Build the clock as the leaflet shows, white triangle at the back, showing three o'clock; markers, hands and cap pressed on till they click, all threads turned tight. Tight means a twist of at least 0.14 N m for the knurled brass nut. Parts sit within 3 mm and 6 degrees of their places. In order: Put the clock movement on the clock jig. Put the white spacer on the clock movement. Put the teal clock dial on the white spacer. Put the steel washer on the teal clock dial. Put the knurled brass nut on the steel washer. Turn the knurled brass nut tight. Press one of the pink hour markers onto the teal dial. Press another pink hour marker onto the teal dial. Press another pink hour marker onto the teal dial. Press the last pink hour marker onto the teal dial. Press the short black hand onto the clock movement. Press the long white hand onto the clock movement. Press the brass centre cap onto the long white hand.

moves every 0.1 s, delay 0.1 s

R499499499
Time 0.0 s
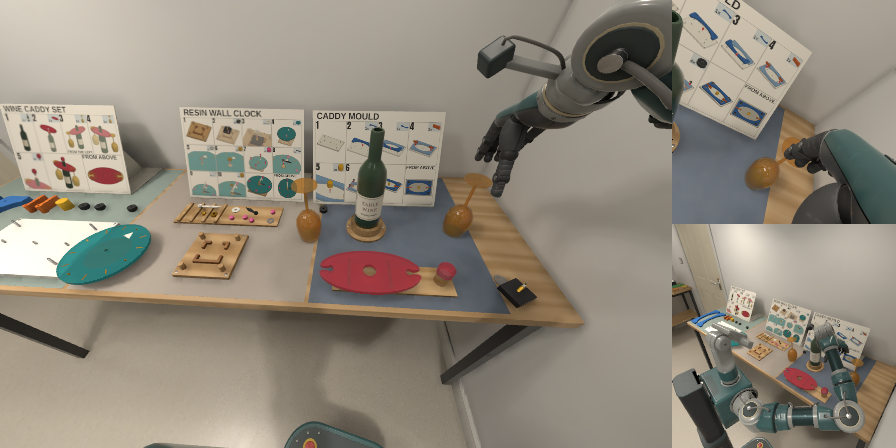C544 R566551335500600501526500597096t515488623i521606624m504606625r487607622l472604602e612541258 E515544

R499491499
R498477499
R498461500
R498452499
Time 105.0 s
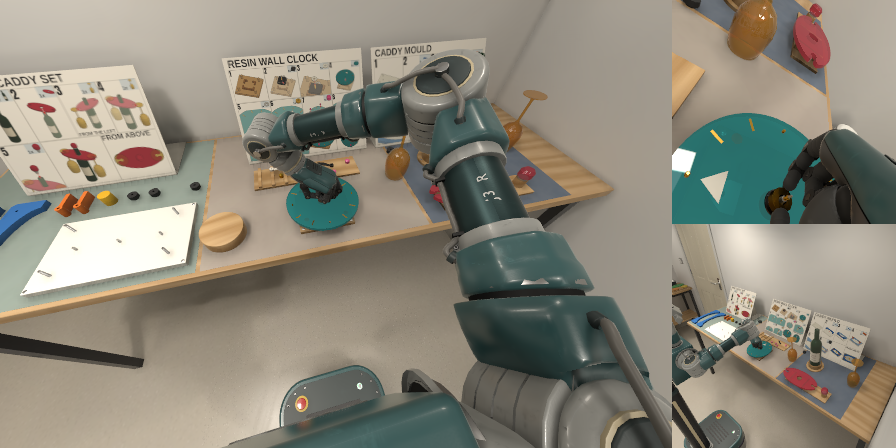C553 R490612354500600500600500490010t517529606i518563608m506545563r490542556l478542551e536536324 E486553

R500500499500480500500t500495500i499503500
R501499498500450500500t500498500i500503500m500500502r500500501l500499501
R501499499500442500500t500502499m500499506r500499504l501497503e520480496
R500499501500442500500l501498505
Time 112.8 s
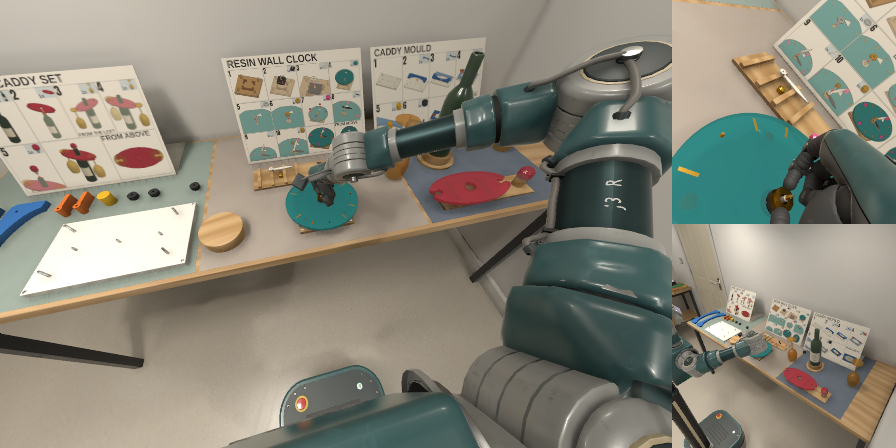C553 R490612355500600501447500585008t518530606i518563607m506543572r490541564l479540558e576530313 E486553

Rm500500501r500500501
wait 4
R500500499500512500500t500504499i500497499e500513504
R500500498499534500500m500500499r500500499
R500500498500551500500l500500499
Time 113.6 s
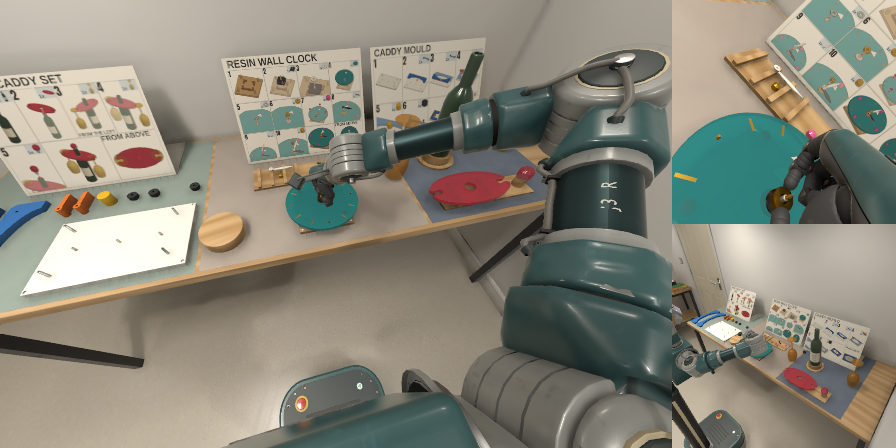C553 R490612355500600500458500591007t518531606i518563607m506543572r490541564l479540558e576532314 E486553

R498500498501557500500i500497499
R498500498501559500500t501504499i501496499m500500499r500500499
R499500498500559499500e450503514
R499500498500559499500m500500498r500500499l500500499e449501510
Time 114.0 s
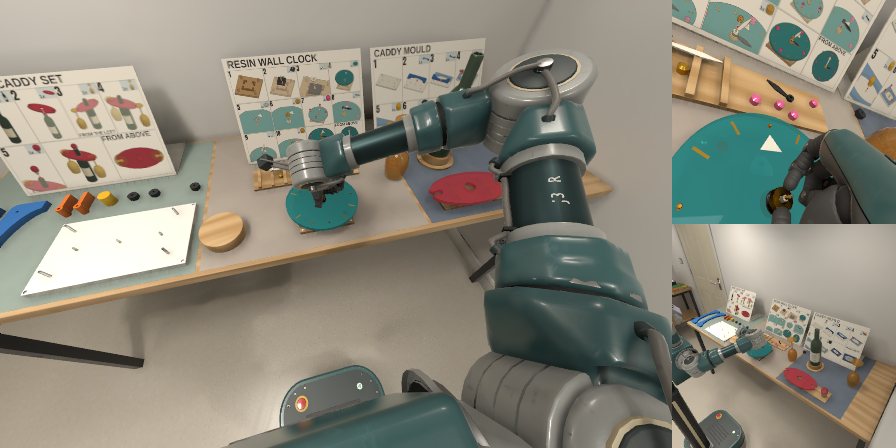C553 R490612354499600500536501593007t517531606i518562607m506543571r490541563l479540557e561535321 E486553

R498500498500558499500t501505498r500500499
R498500498500558499500i500495498r500500498e459507505
R499500498500558499500t502507497i501494497m500500499l501500499e460501502
R498500498500559499500t501503499i501497499r500500499l500500499
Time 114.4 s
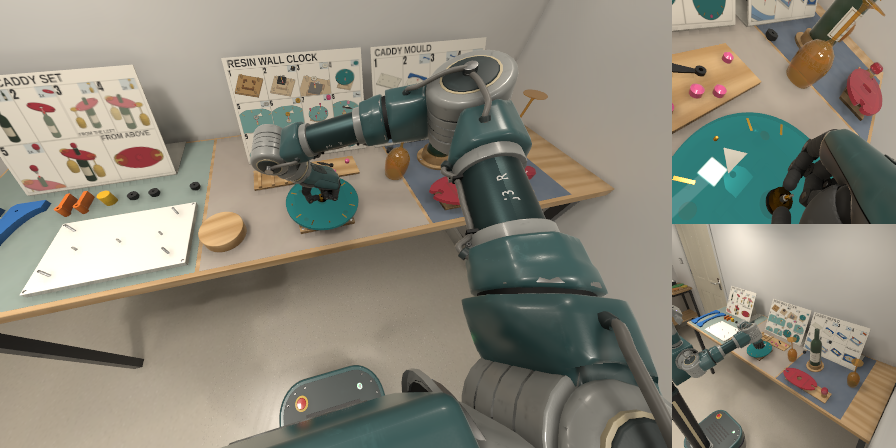C553 R490612354499600499593501536006t517531606i518562607m506543569r490541562l478540556e543536324 E486553

R498500498501559500500t499500500i501500500m500500501r500500501l500500501e475513502
R499500499500534500500t500499500i500501500m500500501l500500501
R500500499500489500500t500498500i500502500
R501500499500456500500t500497501i499503500
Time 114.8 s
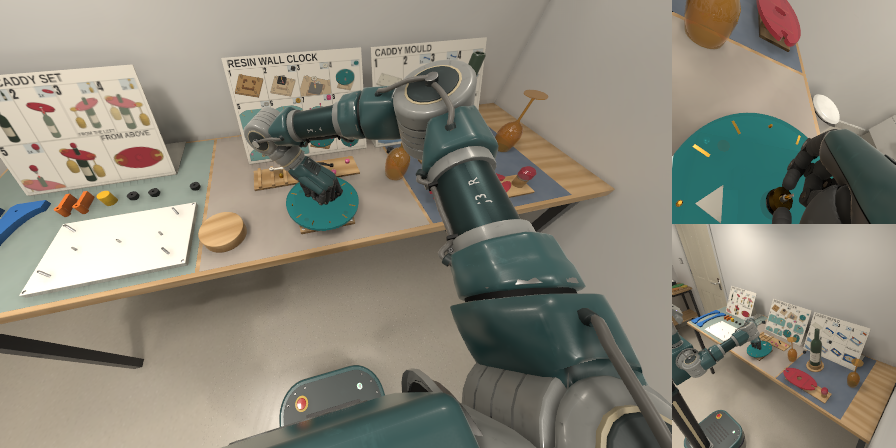C553 R490612353500600500597500478007t516531606i519563607m506543570r490541562l478540556e533539324 E486553

R501499500500444500500t500497501
R500499500500442500500t500498500
R500499500500442500500
R500499501500442500500m500500501r500500501l500500501e536485493
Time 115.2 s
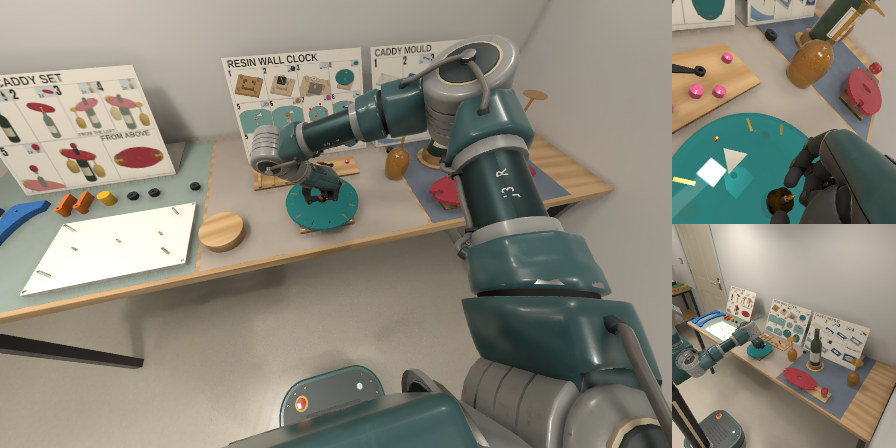C553 R491612354500600500584501554012t517528606i518566607m506543570r490541562l478540556e541533323 E486553

R500500501500442500500m500500503r500500502l500500502
R499500500500442500500i500501500m500500503
R499500500500443500500m500500503r500500502
R499499501500443500500t501501500i500499500r500499502l501499501
